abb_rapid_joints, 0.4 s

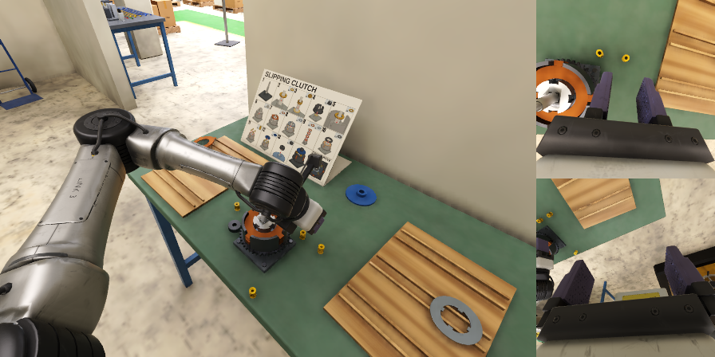R joints 129 7 -104 65 -52 99 -124, 534 1 436, 0 0 -100, 0 -100 0, 94. L joints 106 74 -108 130 -120 72 76, 473 350 169, 55 8 -83, 22 -97 5, 34. Torso joints 303. Base. Camera 203 72 611, 39 65 -65, 86 -52 0
T_ROB_R: MoveAbsJ [128.8,7.2,-104.2,65.5,-51.6,98.8,-123.5], vmax, fine, tool0;
T_ROB_R: g_MoveTo 94.0;
T_ROB_L: MoveAbsJ [105.8,74.1,-107.5,130.3,-119.6,71.9,75.7], vmax, fine, tool0;
T_ROB_L: g_MoveTo 34.4;
Set_torso [302.7];
Set_base [0.0,0.0,0.0];

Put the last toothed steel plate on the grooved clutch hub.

T_ROB_R: MoveAbsJ [128.8,7.2,-104.2,65.6,-51.6,98.8,-123.5], vmax, fine, tool0;
T_ROB_L: MoveAbsJ [100.4,57.4,-106.1,121.0,-120.0,72.2,82.9], vmax, fine, tool0;
Set_base [0.0,0.1,0.0];
